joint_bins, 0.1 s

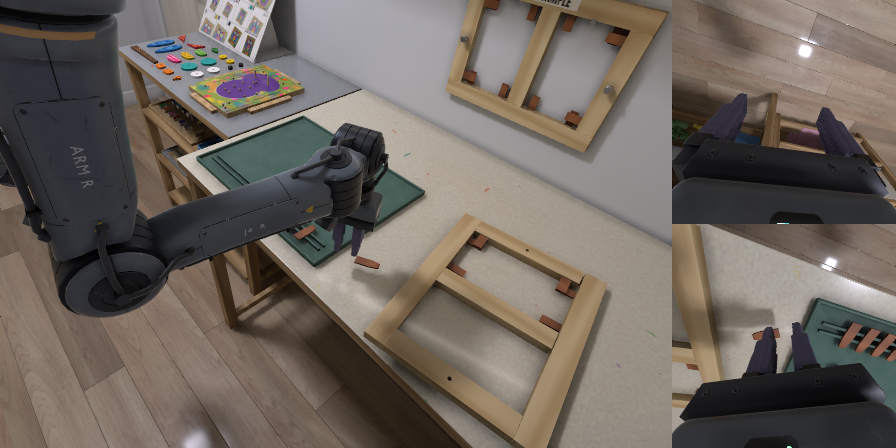R joints -13 -6 14 109 -32 -95 -5, 341 -269 867, 0 -1 -100, -38 93 -1, 24. L joints -47 -7 10 97 -4 -49 -9, 61 269 694, 0 0 -100, 0 100 0, 94. Torso joints 570. Base. Camera -62 -555 1395, 57 44 -69, 66 -75 6

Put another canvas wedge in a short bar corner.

125 133 110 130 139 129 155 64 128 128 128 128 128 128 128 255 128 128 128 128
